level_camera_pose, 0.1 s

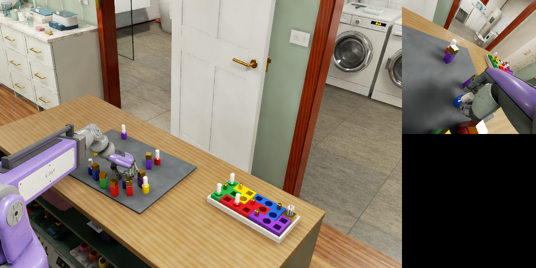R -243 917 1183, 0 100 0, 97 0 23, 24, tips 15 28 122, 24 67 123, 6 67 122, -8 31 78, -18 32 70. Base. Camera 982, 3 52 86, 100 -5 0
R439729546500600500597500523024t500500500i500500500m500500500r500500500l500500500 B500500500

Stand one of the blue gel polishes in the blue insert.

R439729546500600500597500523019t500504500i500494499m501498500r500500499
